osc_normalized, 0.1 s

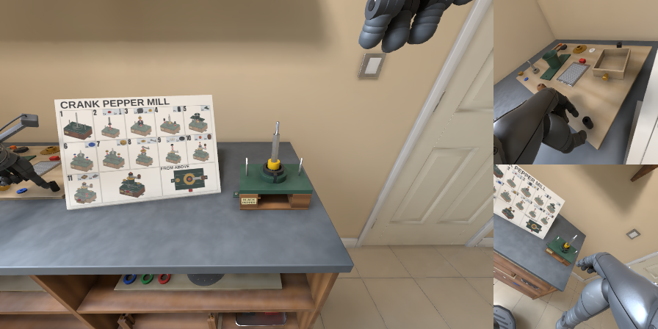R 304 -88 386, -3 0 -100, 100 0 -3, 96, tips 15 -12 123, 21 106 124, 4 106 125, -13 107 122, -28 104 102. L 633 593 55, 23 -13 -96, -49 -87 0, 15, tips 15 -26 124, 16 -69 125, 6 -43 73, -10 -40 65, -22 -39 59. Base. Head 0 17. Camera 215 2 368, 86 0 -52, 0 -100 0

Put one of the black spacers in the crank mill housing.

[0.000, 0.000, 0.000, 0.000, 0.000, 0.000, -1.00, 0.000, 0.000, 0.000, 0.000, 0.000, 0.000, 0.000, 0.000, 0.000, 0.000, 0.000, 0.000, 0.000, 0.000, 0.000, -0.001, 0.001, 0.004, 0.000, 0.000, 0.000, 0.68, 0.000, 0.000, 0.000, 0.000, 0.000, 0.000, 0.000, 0.000, 0.000, 0.000, 0.000, 0.000, 0.005, 0.000, 0.009, 0.000, 0.000, 0.000, 0.000, 0.000]
